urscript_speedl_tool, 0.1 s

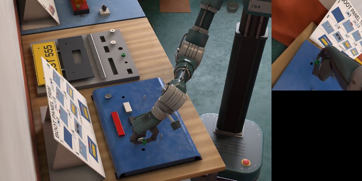R 41 1201 1009, 1 100 1, -98 2 -21, 5, tips 17 32 107, 18 60 108, 6 44 66, -10 42 59, -21 41 53. Base. Camera 1271, 1 68 73, 100 -1 0

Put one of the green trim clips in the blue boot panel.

speedl(in_tool([-0.002, -0.001, 0.052, 0.00, 0.00, 0.00]), a=5)
rq_move(255)
set_thumb([0.000, 0.000, 0.000])
set_index([0.000, 0.000, 0.000])
set_middle([0.000, 0.000, 0.000])
set_ring([0.000, 0.000, 0.000])
set_little([0.000, 0.000, 0.000])
set_base([0.000, 0.000, 0.00])
